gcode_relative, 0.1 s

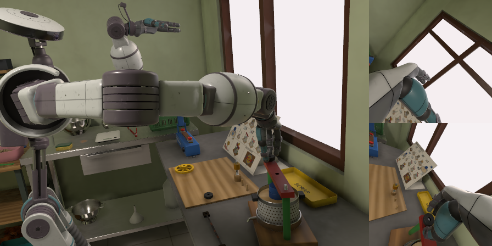R 732 -433 221, 1 -1 -100, 86 51 0, 44, tips 21 26 154, 33 90 155, 9 90 155. L 610 95 720, 71 -68 -17, -69 -72 3, 119, tips 21 14 152, 30 -130 154, 6 -130 154. Base. Camera 109 -1245 631, 35 90 -26, 92 -38 -11

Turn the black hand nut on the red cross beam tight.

T1 G91 G1 X0.0 Y0.4 Z-0.4 A0.0 B0.1 C6.8 S43.4
